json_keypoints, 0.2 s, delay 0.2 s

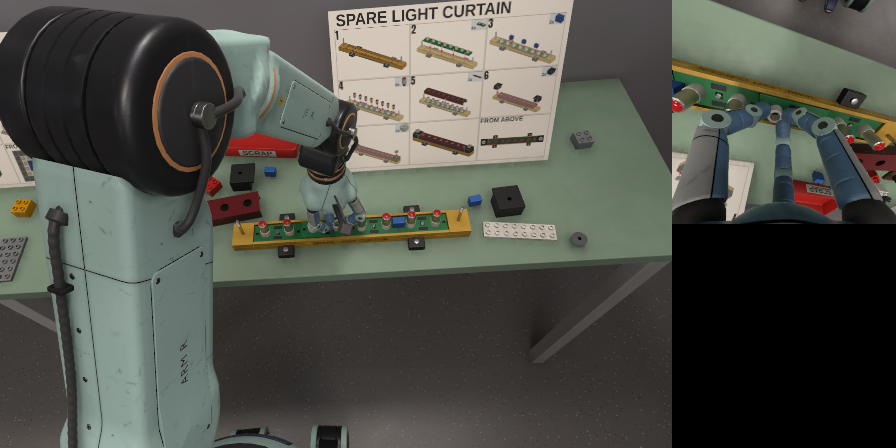R 400 -150 40, 0 4 -100, 24 97 4, 9, tips 0 -26 146, 6 2 147, -6 2 148. Base. Camera -29 -196 722, 53 5 -85, -3 -100 -7
{"arm": {"points": [400.3, -154.8, 160.0, 396.6, -164.0, 39.5, 403.5, -135.6, 40.6], "thumb": [0.0, -25.7, 146.0], "index": [5.5, 2.0, 147.0], "middle": [-6.0, 2.0, 147.5]}, "base": [0.0, 0.0, 0.000]}

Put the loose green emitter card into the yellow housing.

{"arm": {"points": [400.1, -154.9, 154.0, 397.0, -162.3, 33.6, 403.0, -137.5, 34.7], "thumb": [0.0, -18.8, 143.5], "index": [-5.5, -3.1, 140.1], "middle": [6.0, -4.0, 140.4]}, "base": [0.0, 0.1, 0.000]}
